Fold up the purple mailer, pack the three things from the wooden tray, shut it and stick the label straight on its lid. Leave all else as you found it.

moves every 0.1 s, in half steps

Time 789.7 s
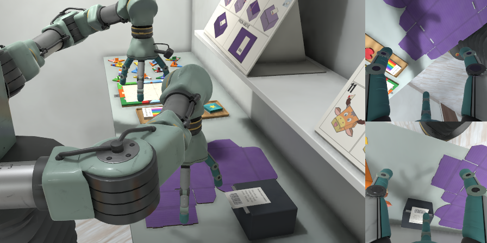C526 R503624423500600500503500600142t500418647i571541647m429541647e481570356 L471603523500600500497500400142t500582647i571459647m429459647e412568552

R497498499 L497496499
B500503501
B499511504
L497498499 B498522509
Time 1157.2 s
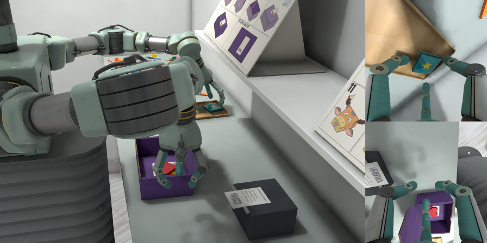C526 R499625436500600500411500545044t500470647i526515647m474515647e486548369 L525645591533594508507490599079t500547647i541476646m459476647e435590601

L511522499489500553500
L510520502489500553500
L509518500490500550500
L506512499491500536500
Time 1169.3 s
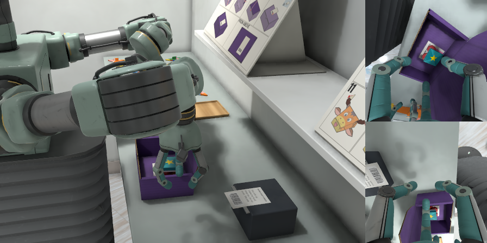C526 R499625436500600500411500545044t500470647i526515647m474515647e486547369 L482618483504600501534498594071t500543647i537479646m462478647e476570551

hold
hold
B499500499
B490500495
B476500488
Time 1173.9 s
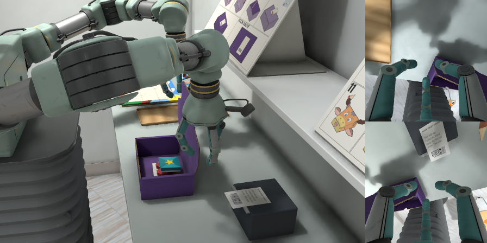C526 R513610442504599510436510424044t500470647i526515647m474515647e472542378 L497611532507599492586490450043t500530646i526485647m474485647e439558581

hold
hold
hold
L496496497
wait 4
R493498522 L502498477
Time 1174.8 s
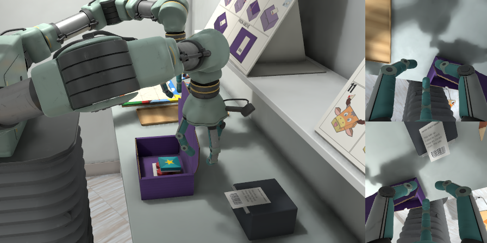C526 R513610442504599510436510424044t500470647i526515647m474515647e472542378 L497610532507599492586490450043t500530646i526485647m474485647e439557581

R490498546497500499500 L508498453503500501500
R485498573 L512498427504500500500
R484498587495500498500 L515500411505498502500
R483498590 L514500410504498500500
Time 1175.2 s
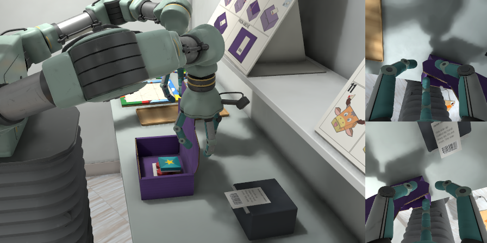C526 R512610452504600508436509423044t500470647i526515647m474515647e474541385 L499611521506600494586492450043t500530646i526485647m474485647e444556575

R484498582496506500500 L514500417504494500500
R488498560499536503500 L510498441501464502500
R494496537502568504500 L507496465497432504500
R496496513505580504500 L502496486495420503500
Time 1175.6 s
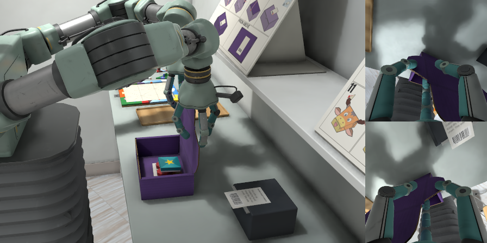C526 R510610461504600506422507438044t500470647i526515647m474515647e476541395 L501611512506600496595493468043t500530646i526485647m474485647e450556567

R494496501504576503500 L495496496495424503500
R491496496502564504500e498496501 L489498501496436502500
R487498493502558504500 L487496502496442502500
R488498495502554504500i499501500 L487496500496446502500
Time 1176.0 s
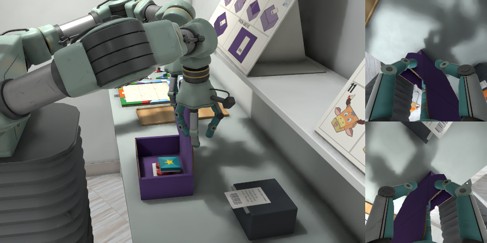C526 R509610461504600506405506468044t500470647i527513647m474516647e476540395 L500611512506600496600494503044t500530646i527487647m474483647e450557567

R487498496502552504500 L486496498496448502500
R486496498502552504500i498503500 L485498497496448502500i498498500
R484496499504550503500i497504500 L487498496496450502500i498497500m499504499
R485496501504546503500i497505500m499496500 L487498493496454502500i497496500m498505499
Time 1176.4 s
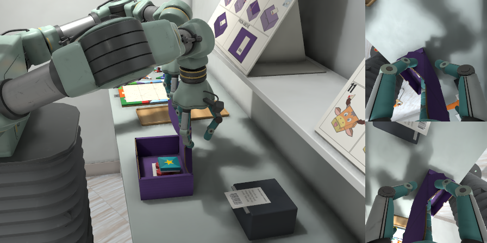C526 R508610460504600506400504495044t500470647i528513647m475517647e476540394 L498611512506600496595495530044t500530646i528488647m476483646e450559569

R487496505503540501500 L488496490498460501500
R483496511501524502500i496505500m498496500 L487496484498476501500i496495500m497505500
R478496518503508501500m497496500 L484496477498492501500
R473496523509490500500i496505500m497496500 L483496471492510497500i496495499m497504500
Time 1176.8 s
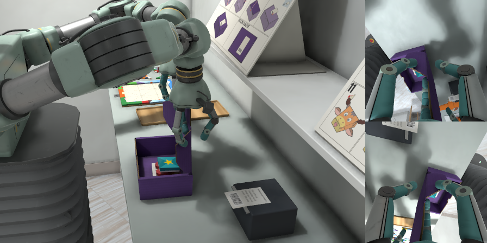C526 R505610462504600506400504508044t500470647i528515647m475514647e475539394 L497611510506600495591496542044t500530646i528486647m474486646e450560568

R472496525518478500500 L484496468482522496500i496495499m497503500
R475496526527470500500i494504499 L485496467473530491500i495496499
R477496525534466501500m500501500 L488496468468534490500i494498499m500499501
R481496525538464501500i494501498m501502500 L492496471466536486500i493499499m501497501
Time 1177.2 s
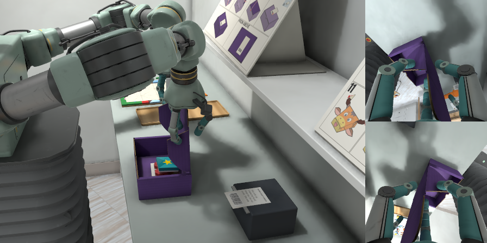C526 R502610466502598520400503493046t500470647i527518647m473513647e476542390 L495610505508598482596497528046t500530646i528482647m472488647e449563571

R485496523539466498500i494500498m501503500 L495496473465534484500m502497500
R490496521536474500500i494499498 L498496479466526486500i493501499
R494496514531482500500m500501500 L500498482470518490500
R498498510i494498499 L501498488478510493500i493502498
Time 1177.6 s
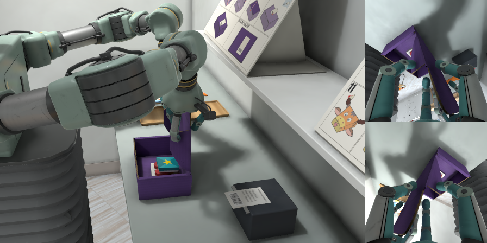C526 R500610469498593538402506480045t500470647i526518646m474515647e477550382 L495610501511593464599494516044t500530646i526482647m474485646e447571576

R498498505 Li494503498
Ri495498499
Ri497498499
R498498501502500499500 Li497502499
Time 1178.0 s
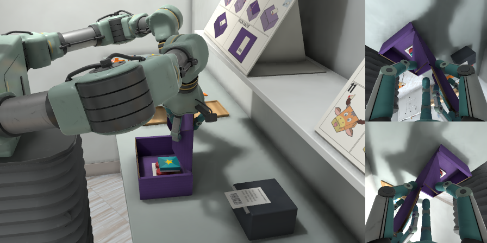C526 R500610470498591540402506479043t500470647i524516646m474515647e477552380 L495610501512591461599493514043t500530646i524484646m474485646e446573577

R497498499i497498500
Ri498498500 Li498503500
hold
Ri499498500m504498500 Lt500501500i500501500m503502500
R500498500i501499500m511494500 Li501500500m510506500
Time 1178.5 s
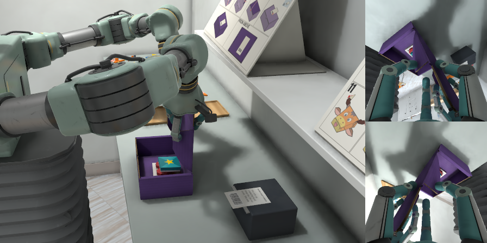C526 R500609470498591541402507479043t500470647i525515647m475515647e477552380 L495610501512591461599493515043t500531646i524485646m475486646e446573578

R501498502 L502498499i502500500
R504498503m510494500 L504498500m510506500
R504500503t500510496i487492495m508495494 Lt500495499i493505498m504502498
R505500502t500520492i475485488m517490487 L504498500t500484495i480512492m513508491
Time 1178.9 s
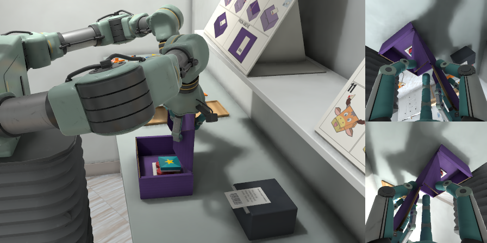C526 R501610470498591541402507479033t500471646i525515646m487508646e477552380 L496610501512591461599493515036t500531646i526484646m485492646e446573577

R504498500t500527488i468481481m523487481 L504498500t500477491i472517485m520512484
R503496501t500518492i479486487m514492489 L504498500t500487495i483511492m511506493
R502496499t500509497i489489494m508500498 Lt500495499i496505499m501500501
Rt500511496i491487494m511499496 Lt500495499i497506499m503496502
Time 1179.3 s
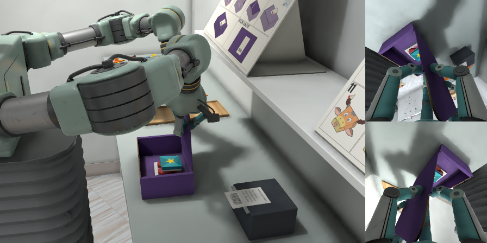C526 R502610470498591541402507479005t500485642i508510641m496499637e477552381 L497610501512591461599494515008t500518643i510491641m495501638e447573577

Rt500507498i495489497m507501499 Lt500492497i495508497m507499499
Ri495488495m508501497 Lt500490496i492510495m508501496
Rt500510495i492486493m511499494 Lt500489494i489512492m511502493
Rt500513493i490484490m513498491 Lt500487493i487514490m513503491
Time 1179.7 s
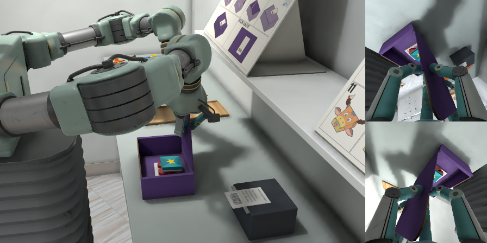C526 R502610470498591541402507479005t500485643i508510642m497499639e477552381 L497610501512591461599494515006t500516643i510491643m496501639e447573577

Rt500515492i487483488m516496489 Lt500485492i485515488m516504489
Ri488482488m516497488 Lt500486492
Lt500483491i483517486m519505487
hold
Ri488481488m517497487
Rt500511494i489489491m512496491 Lt500487493i486512490m514505490
R495496498t500504498i497495497m505499497 L496498500t500496498i495505497m505501497
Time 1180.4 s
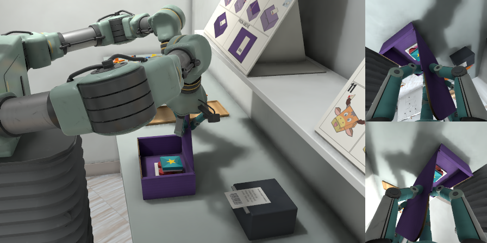C526 R502610470498591541402507480004t500485643i508510642m497499639e477552381 L497610501512591461599494515005t500515643i510491643m497501639e447573577

R492496497t500499500i501500500m499500500 L493498499t500501500i501500500m499500500
R487496497t500498500i502501500m498501500 L487498497t500502500i502499500m498499500
R486494494t500497500i503501500m497502500 L485494501t500503500i503498500m497498500
R491480482t500497500i504501500m496502501 L485480514t500503500i504498500m496498501
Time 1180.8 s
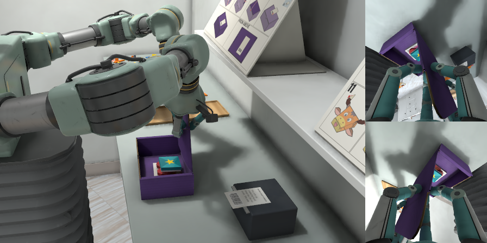C526 R501609470498591541402507480011t500480644i511512643m495501639e477552380 L495610501512591461599493515012t500520644i512489643m495500639e446573577

R500464464t500489501i512503502m485510505 L488462533t500510501i511496502m485490505
R512450449t500487502i515504503m483511506 L495448552t500512502i514496503m483488506
R524444436t500487502i516503503m485511506 L501444567t500512501i515496502m485489505
R525452418t500496501i507501502m490507503 L497454587t500505501i507498502m491493503
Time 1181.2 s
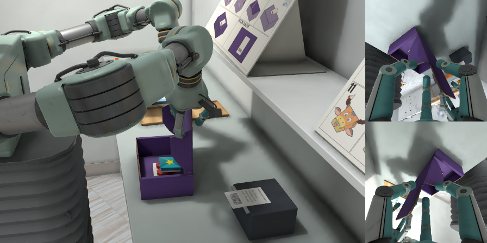C526 R503603462498591541402507480043t500466646i527515646m479512645e474550375 L495603509512591461599493515044t500534646i527485646m478489645e443570581

R527466399t500502500i501500501m495504502 L488466605t500498501i501500501m495496502
R521480388t500504500m497502501e461500432 L482480615
R518490390 L479488609t500497500
R510494419 L482494579m499499500
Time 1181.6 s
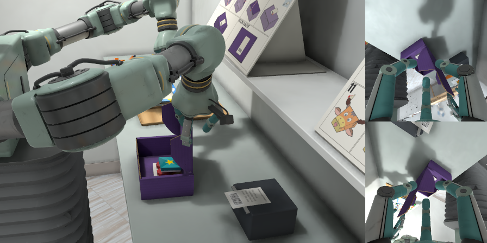C526 R507600446498591541402507479044t500470646i526515647m475514646e468549365 L493600525512591460599493515044t500530647i526485647m475486646e434568589

L490496546
hold
hold
hold
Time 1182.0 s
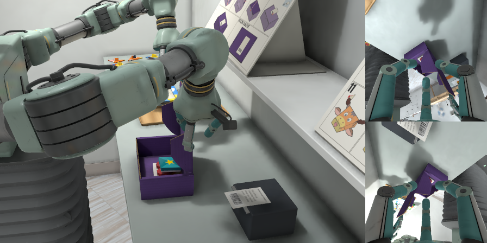C526 R507600442498591541402507479044t500470646i526515647m475514646e466550362 L492600529512591460599493515044t500530647i526485647m474485646e430568591

hold
R496492506498514501500t500504500i497498500m503498500 L488518495503510496500t500504500i503498500m496498500
R493484513494528501500t500511500i490494500m509495500 L480542488504520494500t500513500i511494500m489493500
R492474524487550502500t500506498i492495497m508496497 L468580481506536490500t500517500i515491500m485491500
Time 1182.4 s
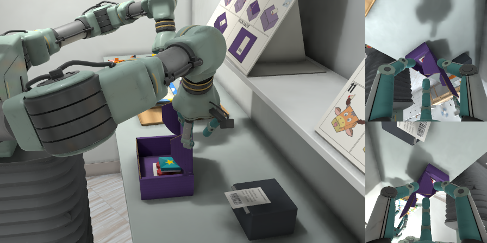C526 R507599443501592540401506487032t500477646i521512647m479512646e466549362 L491603528511591461599492509059t500538647i532482647m468482647e430569592

R488464533484566504500t500501500i498499500m502499500 L459606476507546487500
R487458540481580503500t500501500i498499500m501499500 L452624473508556485500
R486456543481586503500t500511497i488493495m512493495 L451626469508556485500
R488456542481588503500t500501501i499499501m501499501 L460610466506548486500
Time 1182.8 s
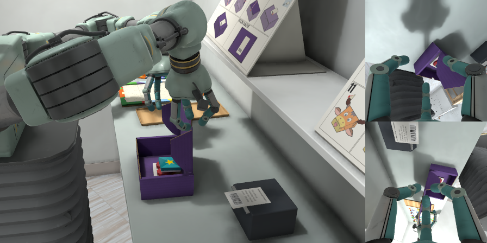C526 R506593449513595528404505527016t500483644i513508644m487507644e466541368 L484622524507592462597484481079t500548647i541476647m459476646e429578593

R488456542481588503500t500501500i498499500m502499500 L472590463504534491500
R488456542481586503500t500508497i490494495m510495495 L486566460504520494500
R487458549483582502500t500502499i498499499m502499499 L495550460
R487464572486568503500t500506497i492496496m508496496 L499538467
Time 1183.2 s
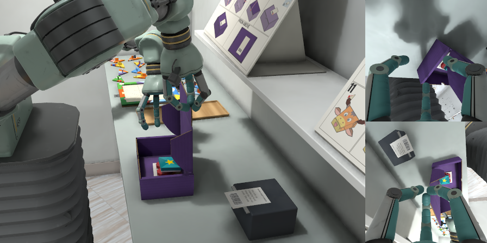C526 R505587455520597510425508565008t500486644i509505643m491505642e466530382 L482633518506593463593482469079t500548647i541476647m459476646e430584592

R486472597489550501500t500495503i508505504m492504504 L501530475
R487482624494530501500i507504504 L500526487
R485490642t500495503m492504504e513484648 L499520494
R485500638 L499518498
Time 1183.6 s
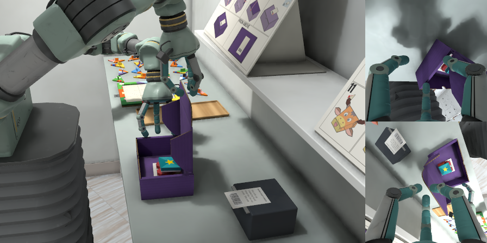C526 R503584473520598503437511577020t500482646i515509646m484509646e467524402 L482637516506593463593482469080t500548647i541476647m458476646e432587591

R486510622 L498516501
R489520589 L498518501
R492528558 L497520499m502499501
R496530531
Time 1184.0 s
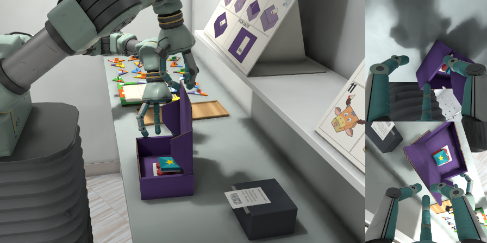C526 R501587488521598503437511577021t500481647i516509646m484509646e469525418 L482637517507592462593481469081t500548646i541476647m456477645e432587591

R498530514 Lm503498502
R500526504 Lm504498502
R500520500 Lm504497503
Lm505497503
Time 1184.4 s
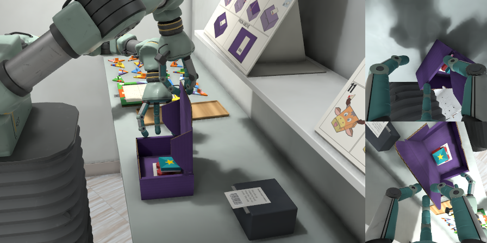C526 R501591489521598503437511577021t500481647i516509646m484509646e470527420 L482637517506592461593481469081t500548646i541476647m456477646e431588591

hold
Lm506496502
hold
Lm506496502
Lt500499501m507496502
hold
Lm507495502
R500500496 Lm508495501
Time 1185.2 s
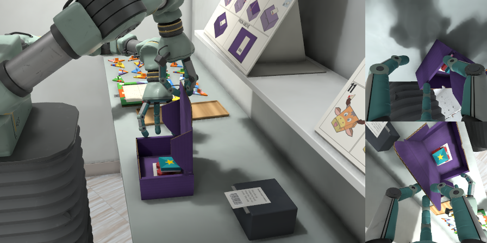C526 R501592489521598503437511577021t500481647i516509646m484509646e470528420 L482637517506592461593481469081t500548647i541476647m457477647e431588591

hold
hold
R500498496 L496520497m509495501
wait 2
R496498497500500496500t500505500i496498500m504498500
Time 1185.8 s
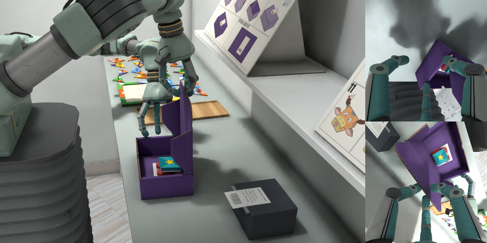C526 R501592489521598503437511577021t500481647i516509646m484509646e470528419 L482637517506592461593481470081t500547647i541476647m457476647e431588591

R491498496503500492500 Lt500501500m510495501
R484500495503500485500t500505500i496497500m504498500
R479500495503500480500t500505500i496497500m504498500 Lt500501499m510495500
R472502494505500475500t500502499i498498499m502499499 Lm511495500
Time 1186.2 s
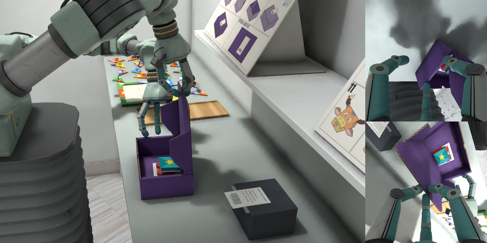C526 R500592488527596504438514577011t500487647i512507647m488507647e470527417 L482637517506592461593481470081t500548647i541476647m457476647e431588591

R470502495506500472500t500506497i493496496m507496496
R475504495505500470500t500505498i494497497m506497497
R484506495504500473500
R495508498503500476500t500505498i493497497m505498498 Lm512494501
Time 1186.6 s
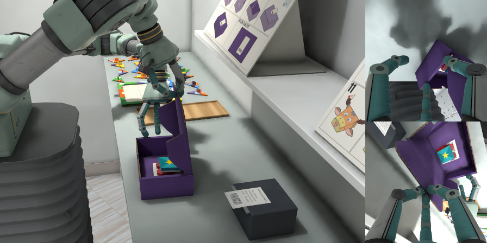C526 R496593488541591507441521578005t500490646i510505646m491504645e468523415 L482637517506592461594481470081t500548646i541476647m457476646e431588591

R502510499503500479500i492496496m506497497 Lt500500501
R507514501503500483500t500505497m506497497
R510518502503500485500t500506497i492496496m507498497
R516522501503500487500i491495496m507498497 Lm513494501
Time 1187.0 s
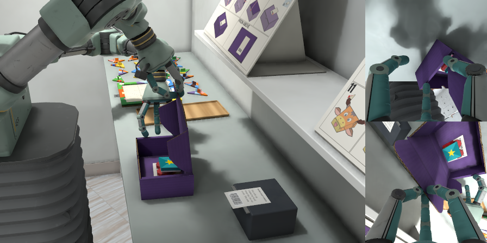C526 R497593488550586508443526578002t500490645i509504644m492502644e467522416 L482637517506592461594481470081t500548647i541476647m457476646e431588591

R519528502t500507496i490495495m508498496
R521536501501500493500m509498496
R522544500t500508496
R520550499500500496500
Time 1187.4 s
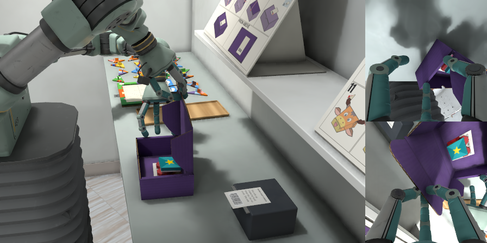C526 R500596489555583510444528578001t500490645i508503643m493500644e468524417 L482637517506592461594481470080t500548647i541476647m458477647e432588591

R515550499500502496500 Lm513493500
R513552498
R508552498
R505552497
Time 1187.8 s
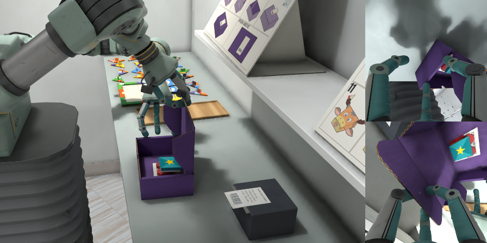C526 R501601489557582510445529578001t500490645i507504643m493500644e470527418 L482637517506592461594481470080t500548647i541476647m458476647e432588591

R503550496e515524512
R503544496e512520510 Lt500501500m514493500
R500540496
R502540495
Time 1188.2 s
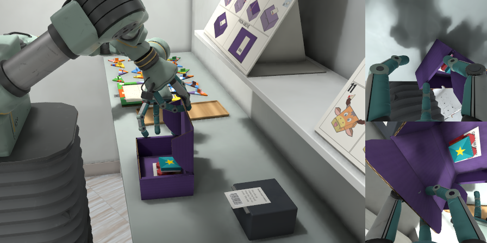C526 R501604489558581510445529578001t500489646i507503642m492499643e470528419 L482637517506592461594481470080t500548647i541476647m458477646e432588591

Rt500507497i495498500m505502498
Rt500505498i498500501m503504499
Lm511493501
Lt500499501
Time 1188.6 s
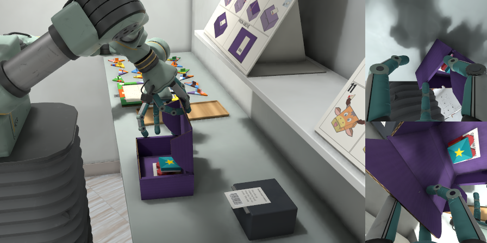C526 R501606489557582510445529578005t500488646i509505644m491500643e471529420 L482637517506592461593481470080t500548646i541476647m460475646e432588591

Lm510494501
hold
hold
R503502496499500503500m503502500
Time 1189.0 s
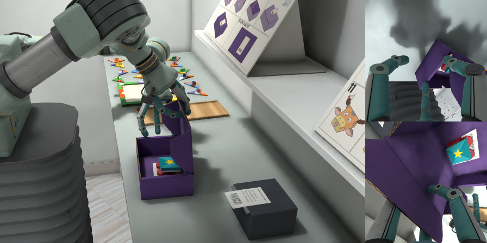C526 R501607489556582509445529578005t500489646i511506645m492501644e471529420 L482637517506592461593481470079t500548647i541476647m460475647e431588591

R500490496499500507500t500493501i503502501m493508503 Lm509495501
R497478495499500512500t500476503i522513504m475518505 Lt500501500
R494466496498500514500t500464502i529517502m467522503
R487456496497500517500t500465499i534519499m469519500
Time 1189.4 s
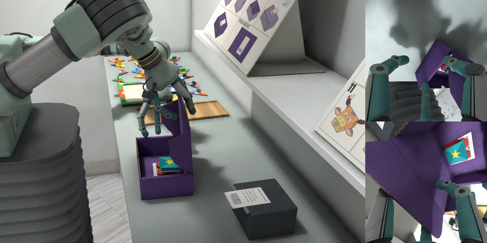C526 R501604489551586509443526578060t500461648i532519648m467519648e471529418 L482637517506592461593481470080t500548647i541476647m459475647e431588591

R480452497496500522500t500478498i522512498m479513498 Lt500501500m509496501
R480452497496500527500i511506499m489506499 Lm509496500
R482454496495500530500 Lt500501499m509496500
R487454496496500531500m499501500 Lm509496500
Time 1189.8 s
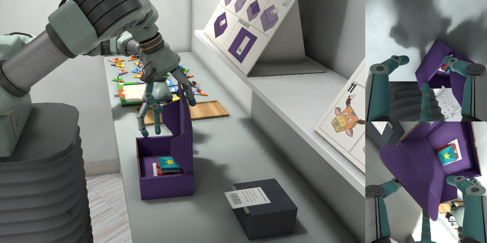C526 R497597488539592506440520578093t500445646i547527647m452527647e469526417 L482637517506592461593481470080t500548646i541476647m459475646e431588591

R489458497496500531500
R496468497498500526500 Lm508497501
R504480498497500520500 Lt500500501
R513490500497500517500
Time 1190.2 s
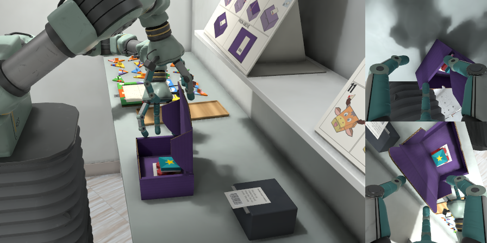C526 R497593488526597504438513577094t500445646i548527647m453528647e469526417 L482637517506592461593481469081t500549646i541476647m459475646e431588591

R519494502496500518500 Lt500499501
R526496502497500520500
R526496502497500520500
R523496502498500519500
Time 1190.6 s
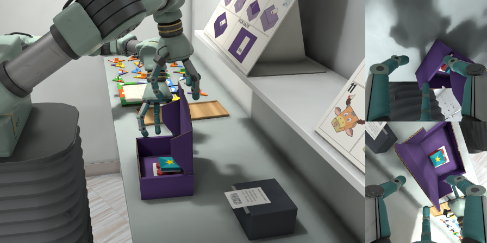C526 R500592489516599502437508577094t500445646i548527647m453528647e470528419 L482637517506592461593481469080t500548647i541476647m459475646e431588591

R518496500498500514500 Lm508497501
hold
R504498500
Lm508498502
